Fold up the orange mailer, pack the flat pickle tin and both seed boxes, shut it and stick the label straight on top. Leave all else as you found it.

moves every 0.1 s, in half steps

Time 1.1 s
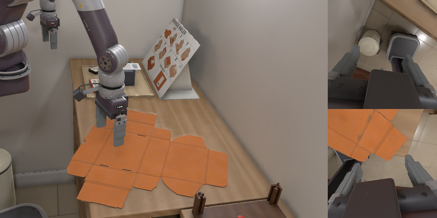C530 R476656468500600500557500418094e438543485 L384667662500600500557500418094e366550630

R497498499 L497498499
B500499496
B502498487
B504496475
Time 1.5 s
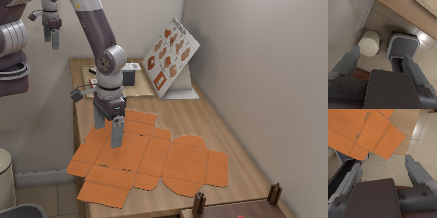C530 R475655465500600500554499416094e437543484 L387667661500600500554500416094e368550630

B505494463
B506493451
B507491442
B508489434
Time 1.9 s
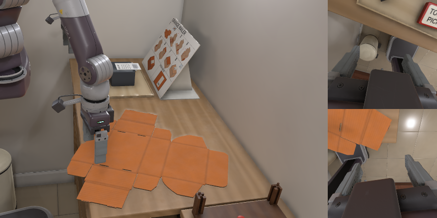C530 R467656446500600500541499409094e433543471 L411667653500600500541500409094e385550626

B509489429
B509489426
B509488425
B509488425
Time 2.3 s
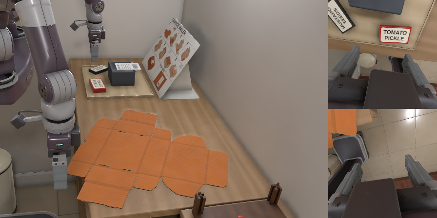C530 R450656420500600500519500402094e423543453 L443667635500600500519500402094e411550615

B509489429
B508490436
B507491443
B506492453
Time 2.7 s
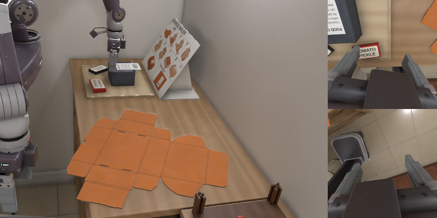C530 R432656402500600500500500400094e411543439 L465667614500600500500500400094e431550600

B505494463
B503496475
L499500503 B501498488
hold
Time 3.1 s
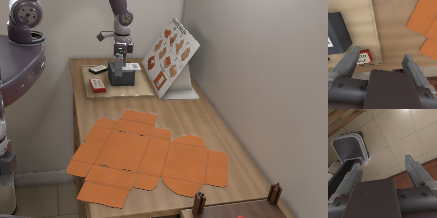C530 R425656397500600500493500400094e405543434 L472667606500600500493500400094e438550593

hold
hold
hold
hold
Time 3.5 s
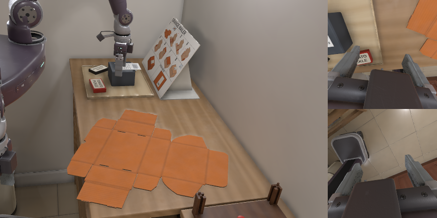C530 R425656397500600500494500400094e405543434 L471667607500600500494500400094e438550593

hold
hold
R511502514 L510500493500502500500
R528508531500502500500 L527504482500504500497
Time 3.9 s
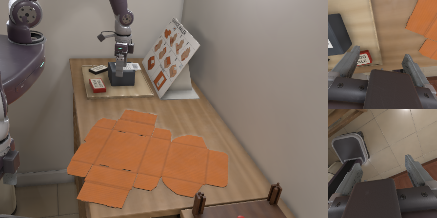C530 R427656399500600500493500400094e406543435 L473668605500600500493500400094e439550592

R554518552500504500500 L552508466500506500500
R574524571500506500488 L573512454499508498481
R587528582500506500500 L583520446499510498500
R591528587501506497474 L583530446499510498472
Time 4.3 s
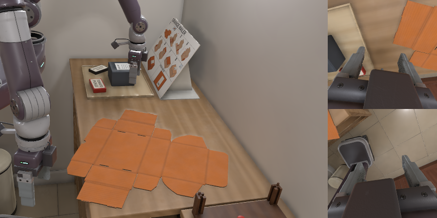C530 R443662415499600499489499401069e416545440 L489672595500600500486500401060e447557586

R591528587501506497500 L567550454499508498500
R589528588501506497484 L548570466499506498475
R586534585501506497500 L524584482499504498500
R584542582501506497485 L508588494499502498488
